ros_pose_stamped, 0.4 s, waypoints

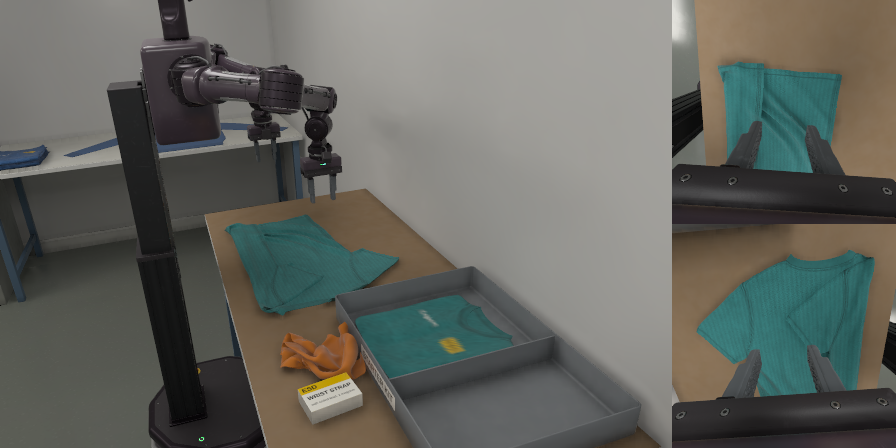R 388 -234 1083, 0 0 -100, -100 -3 0, 51. L 310 247 1082, -1 0 -100, 100 6 -1, 48. Base. Camera 14 -1662 1645, 25 88 -40, 95 -30 -5
right_pose: {position: {x: 0.3879, y: -0.2342, z: 1.0830}, orientation: {x: 0.717, y: -0.697, z: -0.002, w: 0.001}}
right_gripper: {position: 0.0508}
left_pose: {position: {x: 0.3102, y: 0.2474, z: 1.0818}, orientation: {x: -0.686, y: -0.727, z: 0.003, w: 0.001}}
left_gripper: {position: 0.0481}
base: {forward: 0.0000, left: 0.0000, turn_left: 0.000}

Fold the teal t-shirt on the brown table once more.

right_pose: {position: {x: 0.3968, y: -0.2309, z: 1.0826}, orientation: {x: 0.717, y: -0.697, z: -0.002, w: 0.000}}
left_pose: {position: {x: 0.3160, y: 0.2461, z: 1.0821}, orientation: {x: -0.698, y: -0.716, z: 0.002, w: 0.002}}
base: {forward: -0.0001, left: -0.0002, turn_left: 0.000}
